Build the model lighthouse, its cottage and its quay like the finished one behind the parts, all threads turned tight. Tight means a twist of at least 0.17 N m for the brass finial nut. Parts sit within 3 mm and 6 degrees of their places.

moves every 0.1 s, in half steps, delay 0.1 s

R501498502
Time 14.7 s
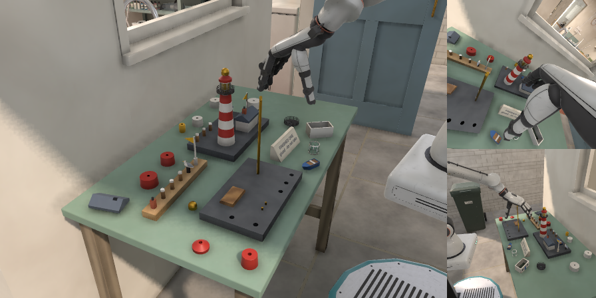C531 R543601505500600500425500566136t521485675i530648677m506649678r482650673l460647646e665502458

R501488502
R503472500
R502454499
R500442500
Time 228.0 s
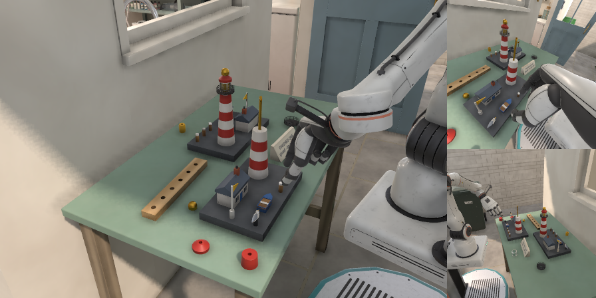C531 R536624435462592508520499598031t522530676i522603678m509562606r486557594l470556585e636527455

R452542415
R444540421
R440542422
R441546427
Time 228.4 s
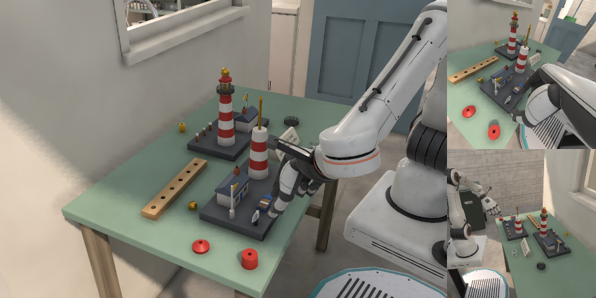C531 R525633417463592508520500598031t522530676i522603678m509562606r486557594l470556585e618528440

R445550434
R454550445
R468548464
R485542483
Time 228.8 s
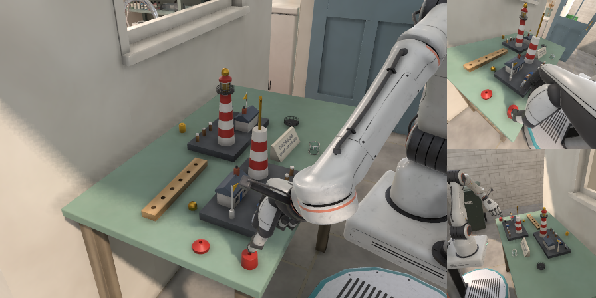C531 R514644404463593508520500598031t522530676i522603678m509562606r486557594l470556585e603534426

R496524495
R500506500498500501500
hold
hold
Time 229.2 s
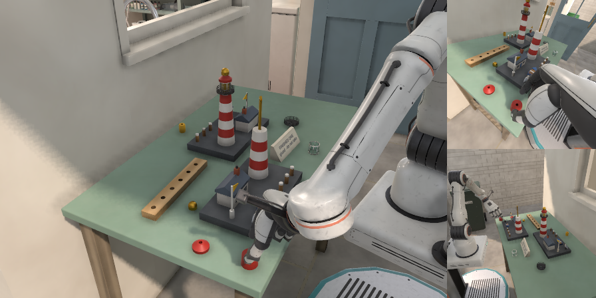C531 R513648402462592507520501598031t522530676i522603678m509562606r486557594l470556585e600536423

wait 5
R497514500
R497528500499500498500
R498534501
R501530502
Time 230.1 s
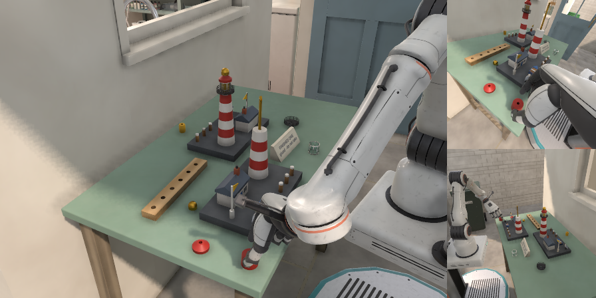C531 R513652402463593507520501598031t522530676i522603678m509562606r486557594l470556585e598537422

R503522500
R501512502
R501504502
R501500502
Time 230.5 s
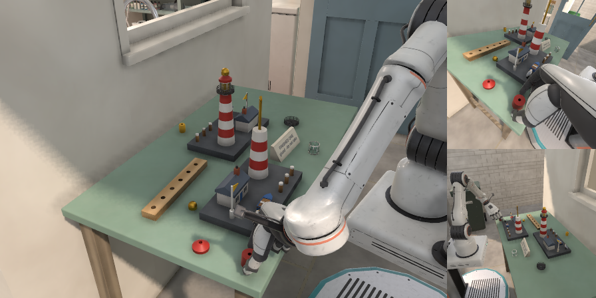C531 R513657402463593507520501598031t522530676i522603678m509562606r486557594l470556585e597538420

hold
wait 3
R500498503
hold
hold
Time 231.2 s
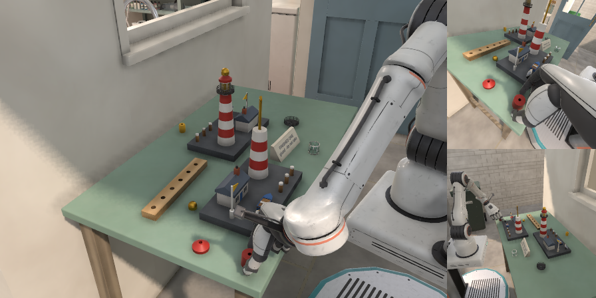C531 R513657402463593507520501598031t522530676i522603678m509562606r486557594l470556585e597538420

R501498502
hold
Rt500502500i500499500
Rt500507500i500493500
Rt500511500i500490500
Rt499510500i499490500
Rt499500500i500499500
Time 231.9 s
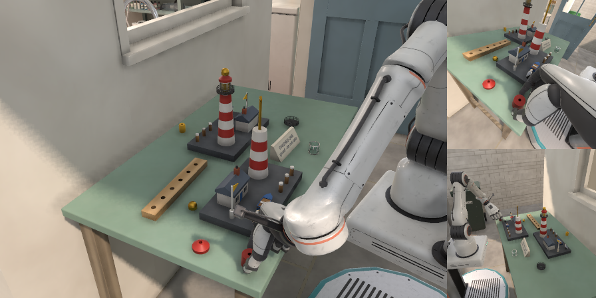C531 R513657402463593507520501598022t522536676i522597678m509562605r486557594l470556585e597538420

Rt500503499i500495499m500500498r500500498l500500498
Rt501509497i501490497m500499495r500500496l500500496
Rt501514497i501486497r500500496l501500496
Ri502488497m500500495r500500496l501501496
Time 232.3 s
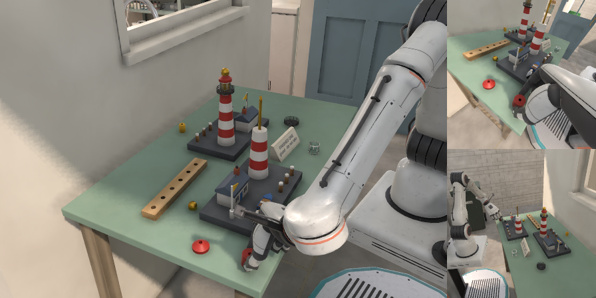C531 R513657402463593507520501598017t521540676i522593677m509562603r486557592l470556583e597538420

Ri502488497m500500495r500500496l501501496
Rt501513497r500500496
Ri501487497m500500496r500501496l500501497
Rm500500496r500501496l500501497
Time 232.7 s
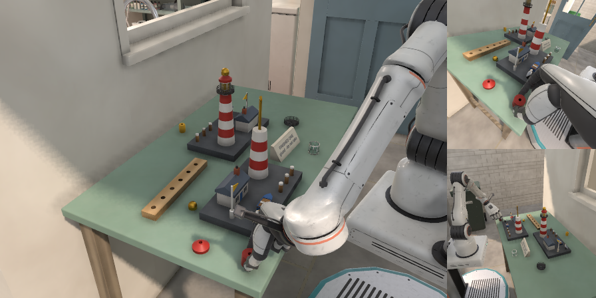C531 R513657402463593507520501598015t521540676i522593678m509561597r486557587l470557578e597538420

R501494502
R501476502m500500496r499501496l500501497
R501454504
R502430511m500501497r499501498l500501498
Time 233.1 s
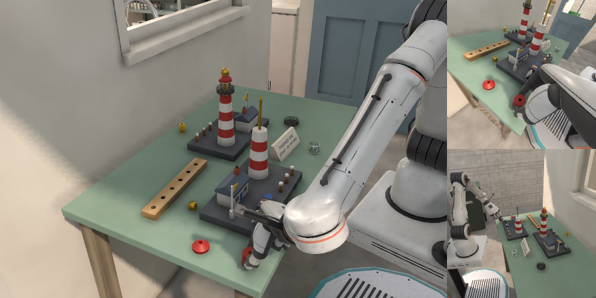C531 R513655402463593507520501598015t521540676i521593678m509561593r486558582l470558574e597538421

R503414524500502500500m500502498r500502498l500501499
R506408540500504500500
R508410554
R509416564501504502500
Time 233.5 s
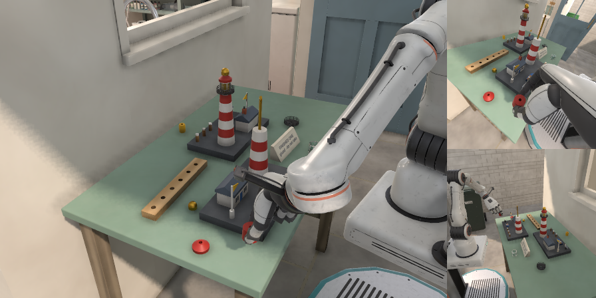C531 R513637407463593506521502598016t521540676i521593678m509563589r486560580l469560572e605532429

R508418567501506502500
R510420571503506500500
R511424576502506499500
R511426579
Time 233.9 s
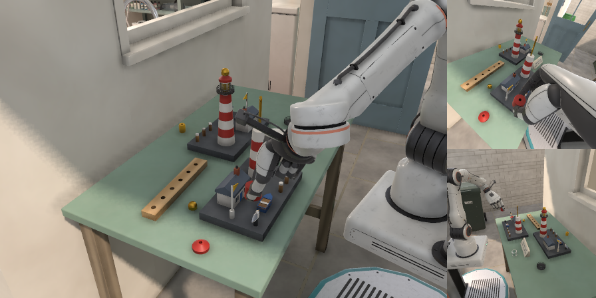C531 R515619421463593507523502597016t521540676i521593678m509563589r486560580l469560572e616528440

R512428580503506500500
R512430580
R510430581503506500500
R510432584503506500500
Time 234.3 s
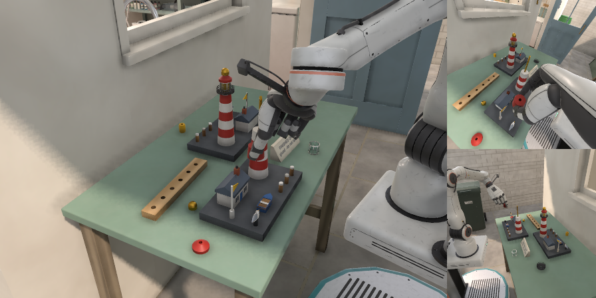C531 R518604438464593508526502597016t521540676i521593678m509563589r486560580l469560572e626526448

R512432586503506500500
R513436587503506500500
R513438590
R512442593503506500500
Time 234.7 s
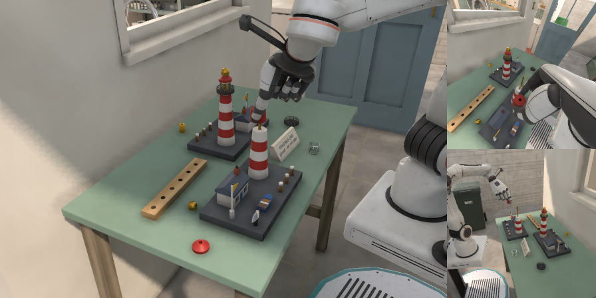C531 R520590456464593509529502596016t521540676i521593678m509563589r486560580l469560572e635527452

R512452593
R513476590503504500500
R512502580
R508526552
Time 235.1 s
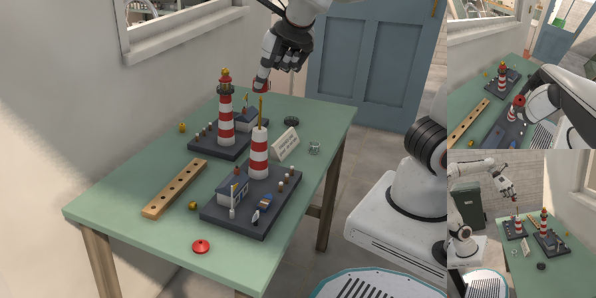C531 R523580475464593510531502595016t521540676i521593678m509563589r486560580l469560572e642527452

R504536523
R502526506
R501510502
hold
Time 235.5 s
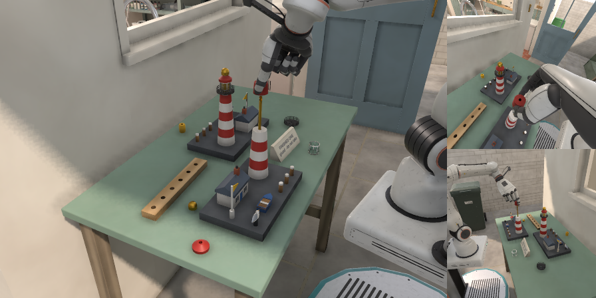C531 R524586482464593511532501595016t521540676i521593678m509563589r486560580l469560572e644528451

hold
hold
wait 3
R501502502
R503506500498502501500
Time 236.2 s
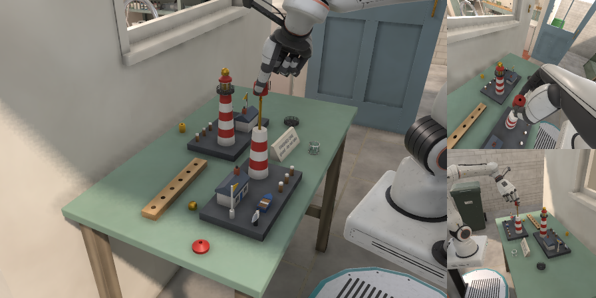C531 R524586482464593511532501595016t521540676i521593678m509563589r486560580l469560572e643527451

R504510502
R504510502
R503510500
R501510502
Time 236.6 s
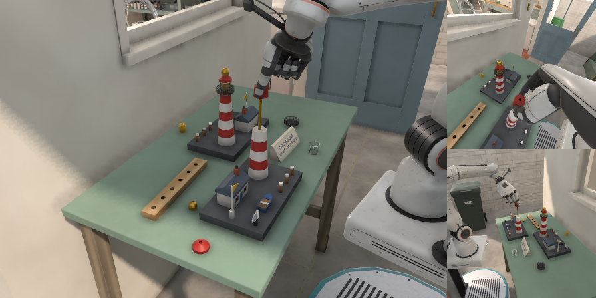C531 R524588482464593511533501594016t521540676i521593678m509563589r486560580l469560572e644528451

R501508502
hold
hold
R503522500
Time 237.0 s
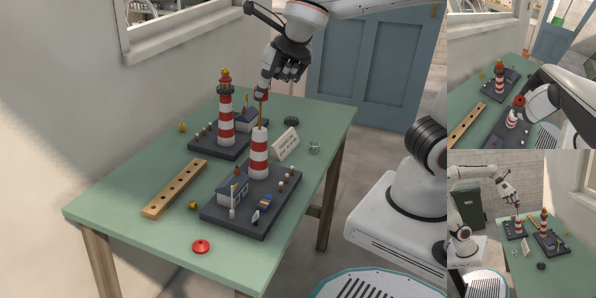C531 R524590482464593511533501594016t521540676i521593678m509563589r486560580l469560572e644528451

R503546500t500512497m500501500r499501499
R501570502
R501580502
R503574500
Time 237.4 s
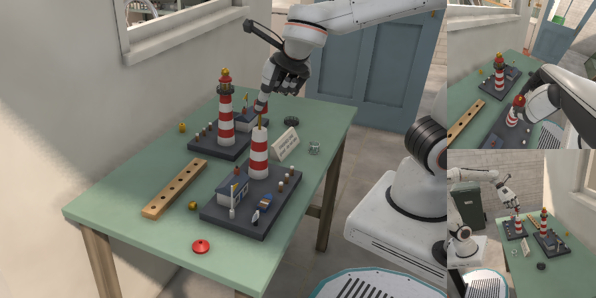C531 R524601482464593511533501594017t520540676i521592678m509564589r485561579l469560572e643527451

R503556500
R503538500
R503522500
hold
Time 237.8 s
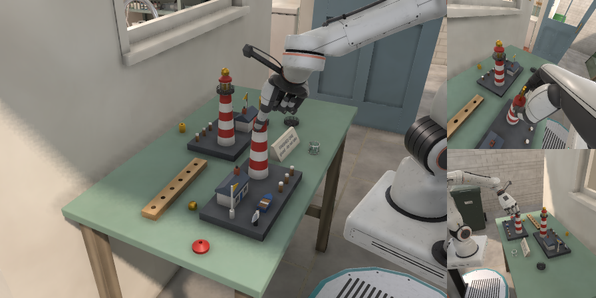C531 R524613482464593511533501594017t520540676i521593678m509564589r485561579l469560572e640527451

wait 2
Rt500506499i501493499
Rt500499500i500499500
R501500502i500501500
Rt500499500i500502500
R501500502t500498500i500502500
R504496502t500497500i500503500
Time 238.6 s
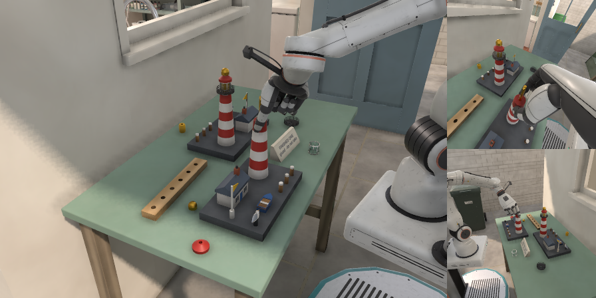C531 R524613482464593511533501594020t521538676i521595678m509564589r485561579l469560572e640527451

R510478499t500493500i500506500m500498506r500498505l501497503
R516460497m500497510l500498504
R519452494t501496500i500504500m500497511r500498510l501497508
R517456495m499500509l500499505
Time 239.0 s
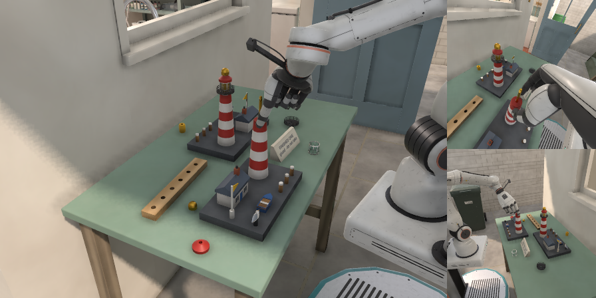C531 R526607482464593511533501594028t520532676i521601678m509561597r486559584l469557576e643527451

R511474498m500500503
R504492499m500500503r500500503l501500502
R500500500t500500501m500501503r500500503l501500502
Rr500500503l501500502
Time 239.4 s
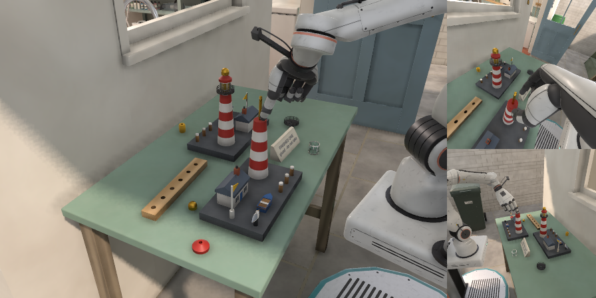C531 R528603481464593511533501594029t521531676i521602678m509561603r486558591l469556581e646528452

R504498505t500496500i500503500r500499502l501500502
R519492513500502503500t500491500i500509500l501500502
R537488524500506506500t500489500i500510500
R553498542500512503500l500499501
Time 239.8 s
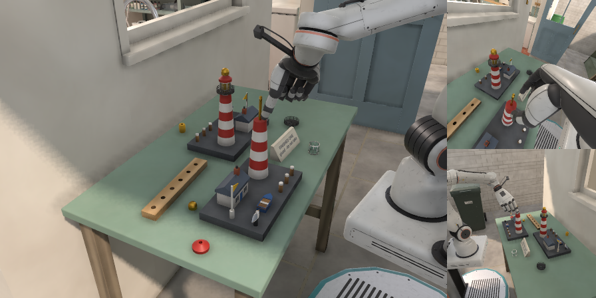C531 R531602483463592512534502594039t521525677i521608678m509562605r486557594l470556584e648528452

R560512556500518497500
R561526566500522494500
R562534571501524492500
R562538573501526489500
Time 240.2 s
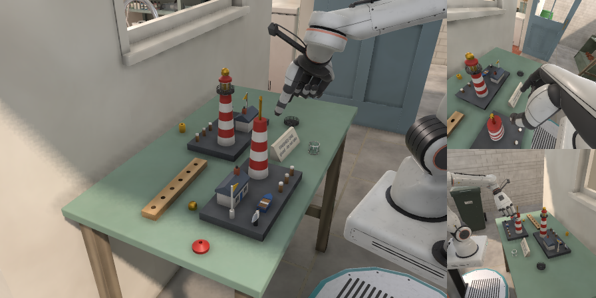C531 R543605495466593516546502589046t521520677i521613678m509562605r486557594l469555584e656530449

R559538573501528486500
R552540577500530484500
R547542581500528484500
R541542586499518487500
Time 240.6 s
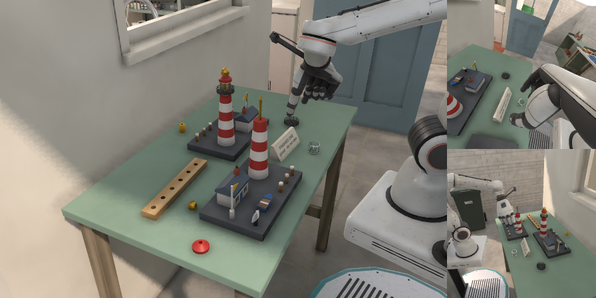C531 R556614511478596520563499578046t521520677i521613678m509562605r486557594l469555584e651529445

R537542590499506490500
R530540591500492494500
R524542591502482499500
R518540593503480500500
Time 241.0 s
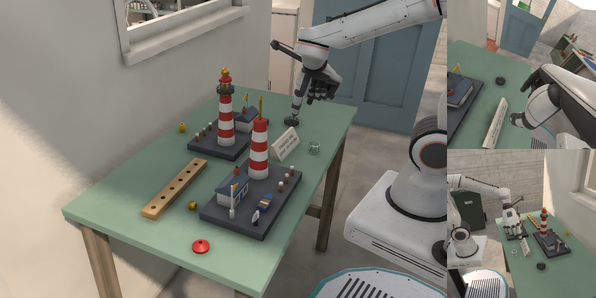C531 R563623531483597517563497578046t521520677i521613678m509562605r486557594l469555584e642528443

R511540597501478502500
R504540598503476503500
R502542597504476505500
R501544595504478505500
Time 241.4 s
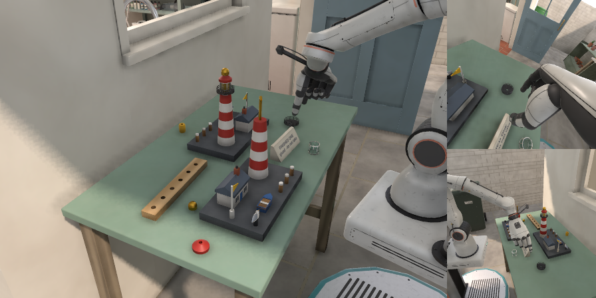C531 R565632552479597513548498588046t521520677i521613678m509562605r486557594l469555584e634527446

R500544594502480506500
R499548586500486503500
R498550571
R498548547499500498500
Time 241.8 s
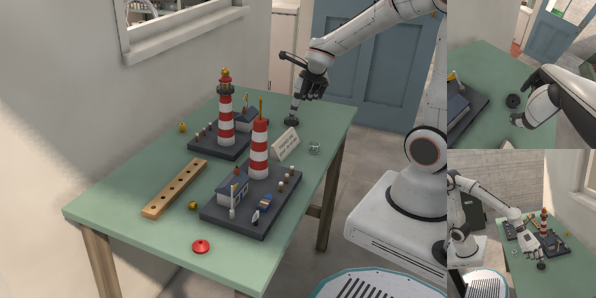C531 R565643570476597509536501593046t521520677i521613678m509562605r486557594l469555584e624527458

R500540524
R499520508502502499500
hold
R500498500
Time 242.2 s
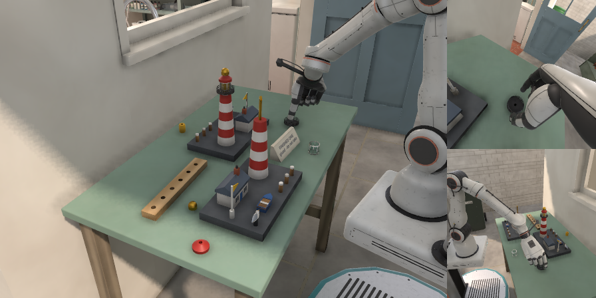C531 R564650575477597508537502593046t521520677i521613678m509562605r486557594l469555584e618529467

hold
hold
hold
R500498497
hold
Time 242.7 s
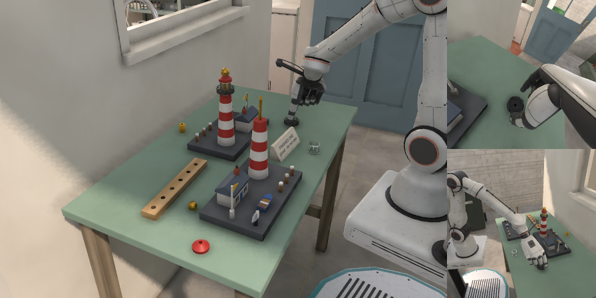C531 R564650575477597508537501593046t521520677i521613678m509562605r486557594l469555584e618529467

hold
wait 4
R501516502
R503530503503498500500
R503536503
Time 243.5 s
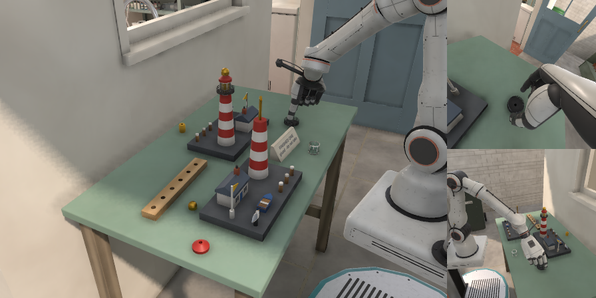C531 R564651575477597508537501593046t521520677i521613678m509562605r486557594l469555584e618529468

R503532500
R502522499
R502512499
R500504500
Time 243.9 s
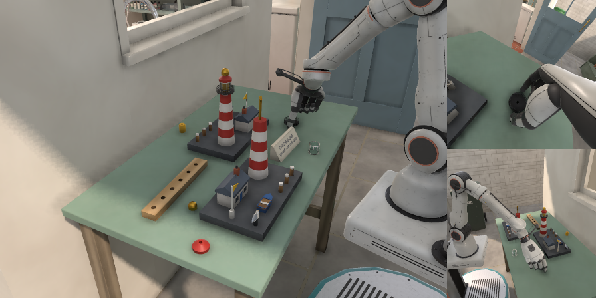C531 R565658576477597509536500593046t521520677i521613678m509562605r486557594l469555584e615530472

hold
hold
R500500497t500508500i500494500
R500498497t500513500i500489500
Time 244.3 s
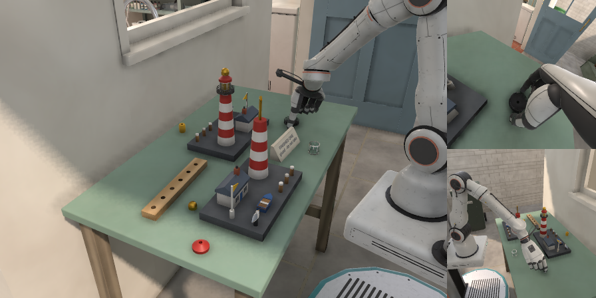C531 R565658576477597509536500593047t521520677i521613678m509562605r486557594l469555584e615530472

R500498500i500488500
Rt500506499i500496499m500500499
Rt501509498i501493498m500500496r500501496l501501497
Rt501513498i501490498m500500495r500500496l501501496
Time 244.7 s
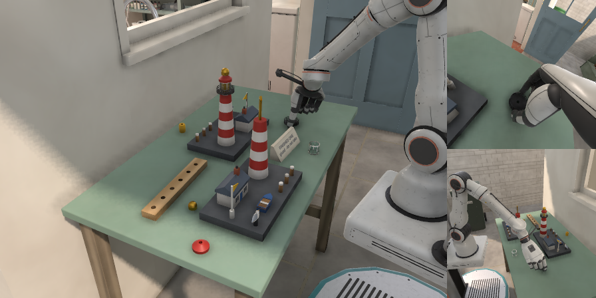C531 R564658576477597509536500593033t521529677i521604678m509562605r486557593l469555584e615530472

Rm500500495r500500496l502501496
Ri501488498m500500496r500500496l501501496
Rm500500496r500500496
Rt501511498m500500496r500501496l500501497
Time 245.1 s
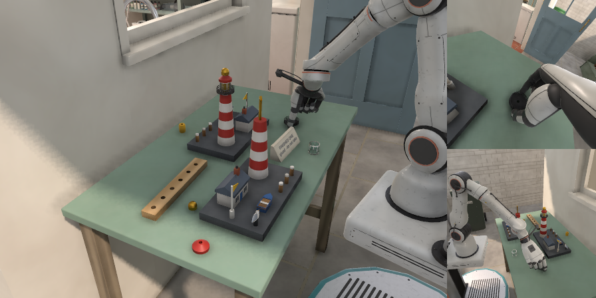C531 R564658576477597509536500593032t521530676i521604678m509562598r486557588l470557579e615530472

Rm500500496r500501496l500501497
Rm500500496r500501496l500501497
Rm500500496r500501496l500501497
Rm500501496l500501497
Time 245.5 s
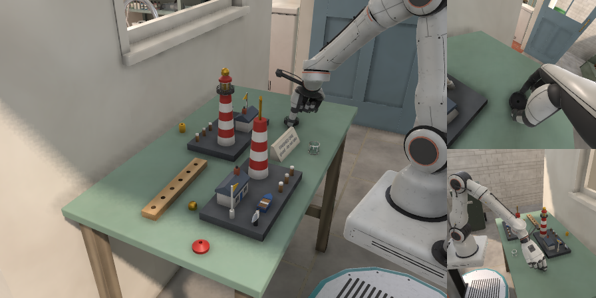C531 R564658576477597509536500593032t521530676i521604678m509562593r486558583l470558575e615530472

R502494499m500501497r499502498l500501498
R502474499
R499452496
R495428486500498500500m500501499r500502499
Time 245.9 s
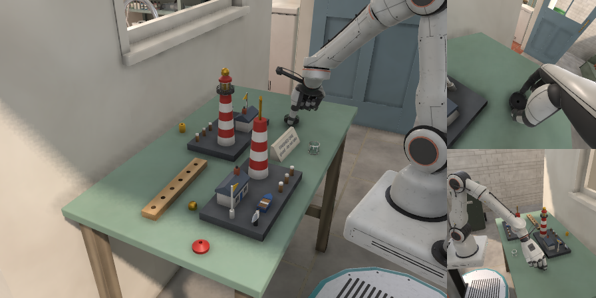C531 R564654576477597510536500593032t521530676i521604678m509563590r486560580l469559573e616530470

R488412471500494500500
R482410455500490500500
R474412440499486498500
R472418432497484500500
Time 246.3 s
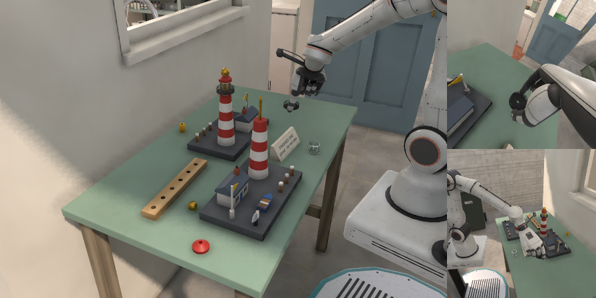C531 R561636568476597509532499595033t521530676i521604678m509564589r486561580l469559572e623527458

R469424429497484500500
R468428424498484501500
R465430421498482501500
R465434421497482500500
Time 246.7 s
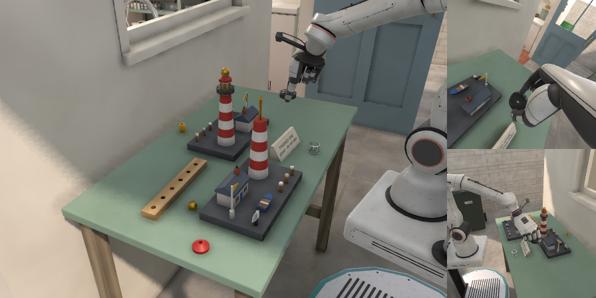C531 R555620553475597507521498598033t521530676i521604678m509564589r486561580l469559572e634527445

R464436417497482500500
R464438417497482500500
R463438415497482500500
R463440418496482501500
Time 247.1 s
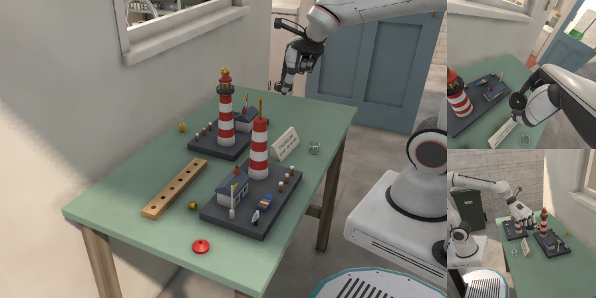C531 R547606535475597504509498600033t521530676i521604677m509564589r486561580l469559572e645529438

R463438415496482501500
R463442415497482500500
R462444414497484500500
R460446412497484500500
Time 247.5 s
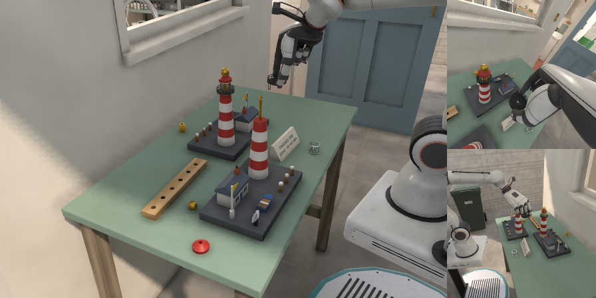C531 R539593516475597501497498600033t521530676i521604677m509564589r486561580l469559572e653531438

R460448410497482500500
R460456410496482498500
R459462408497484500500
R459486411496488501500
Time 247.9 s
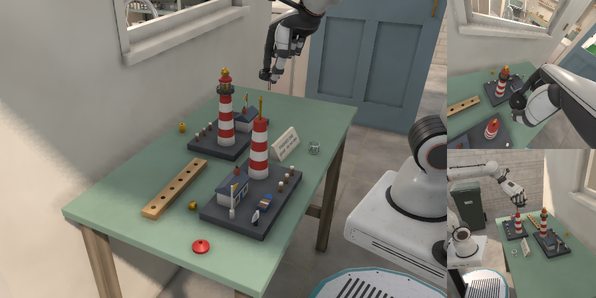C531 R530583496475597498485498599033t521530676i521604677m509564589r486561580l469559572e657531443

R465510421496492501500
R478530450
R491538478
R499526496
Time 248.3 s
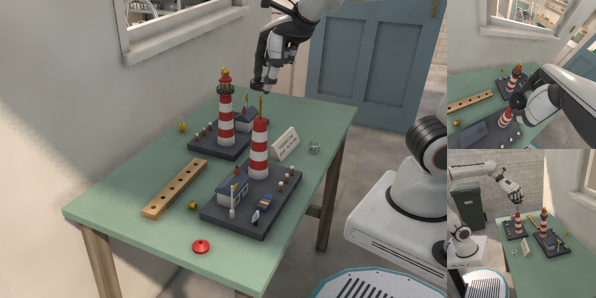C531 R524585483475597496481499598033t521530676i521604677m509564589r486561580l469559572e654530449

R500508500
R501500502
hold
hold
hold
